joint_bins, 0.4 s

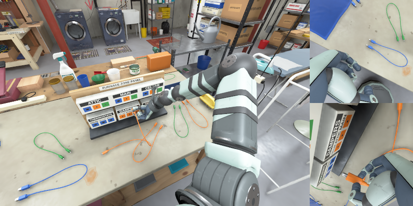R joints 145 53 -4 110 -10 -17 92, 525 -283 189, 66 75 -9, -3 -9 -100, 4, tips 15 26 91, 16 47 91, 5 38 53, -8 36 47. L joints 164 45 10 91 44 -58 8, 460 331 346, -21 -78 -59, -58 -39 72, 22, tips 13 -15 91, 14 -63 91, 5 -37 63, -8 -34 56. Torso joints 827. Base. Head -43 43. Camera 115 -57 685, 53 -50 -68, -68 -73 0

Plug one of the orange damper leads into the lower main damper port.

81 154 130 118 111 119 116 0 128 128 128 128 128 128 128 128 128 128 128 128 128 128 128 128 128 128 128 69 128 128 128 128 128 128 128 128 128 128 128 128 128 128 128 128 128 128
